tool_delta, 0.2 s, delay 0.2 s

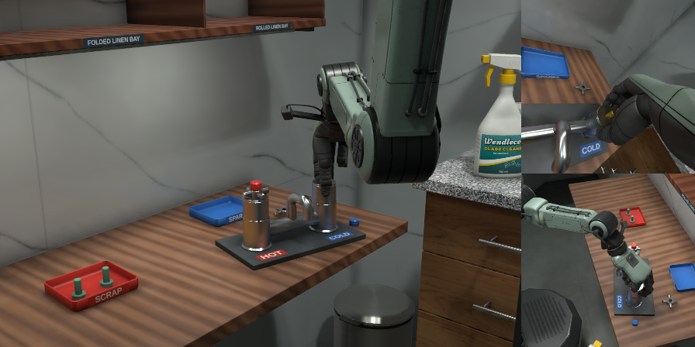R 131 403 1269, 0 100 0, 6 0 100, 44, tips 19 24 149, 31 88 150, 8 86 150, -13 51 67. Camera 517, 0 29 96, 100 1 0

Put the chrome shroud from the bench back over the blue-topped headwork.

R500500501500500499501t500499500i500501500m500501500r500500500
